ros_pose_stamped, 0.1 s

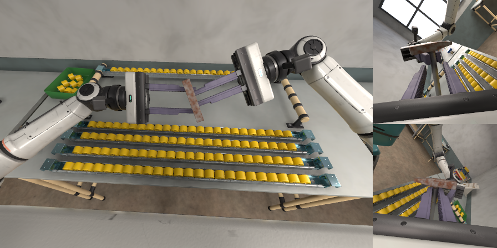R 399 -4 271, -27 91 -30, 65 40 64, 15. L 417 5 249, 0 -100 0, -71 0 -71, 43. Base. Head 3 54. Camera 143 4 525, 58 3 -81, 5 -100 0
right_pose: {position: {x: 0.3988, y: -0.0043, z: 0.2713}, orientation: {x: -0.218, y: -0.776, z: -0.501, w: 0.316}}
right_gripper: {position: 0.0149}
left_pose: {position: {x: 0.4167, y: 0.0047, z: 0.2493}, orientation: {x: 0.272, y: -0.652, z: 0.654, w: 0.270}}
left_gripper: {position: 0.0429}
base: {forward: 0.0000, left: 0.0000, turn_left: 0.000}
head: {pan: 0.050, tilt: 0.949}

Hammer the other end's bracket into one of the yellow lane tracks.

right_pose: {position: {x: 0.3982, y: -0.0045, z: 0.2725}, orientation: {x: -0.216, y: -0.775, z: -0.502, w: 0.316}}
right_gripper: {position: 0.0003}
left_pose: {position: {x: 0.4172, y: 0.0049, z: 0.2491}, orientation: {x: 0.272, y: -0.652, z: 0.654, w: 0.269}}
left_gripper: {position: 0.0468}
base: {forward: -0.0001, left: 0.0000, turn_left: 0.000}
head: {pan: 0.052, tilt: 0.949}
